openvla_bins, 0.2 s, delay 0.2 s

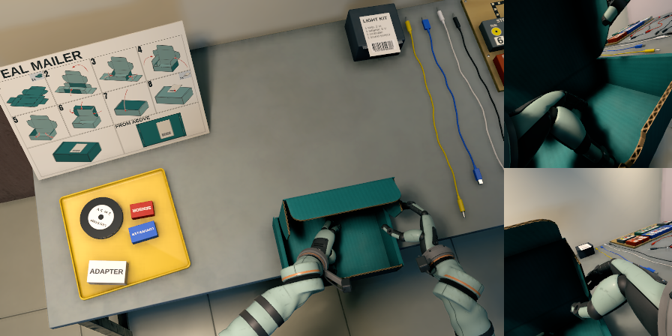R 290 103 1242, -76 -21 61, 48 -82 31, 36, tips 13 15 105, 17 66 105, 3 62 105. L 187 181 1350, 38 31 87, -10 95 -29, 81, tips 13 11 103, 18 -89 104, 4 -90 105. Base. Camera 2143, 0 -35 -94

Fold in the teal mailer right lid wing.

111 119 130 128 133 137 107 128 128 128 128 128 128 128 128 128 128 128 128 128 128 128 232 129 127 128 128 128 128 127 128 128 128 128 128
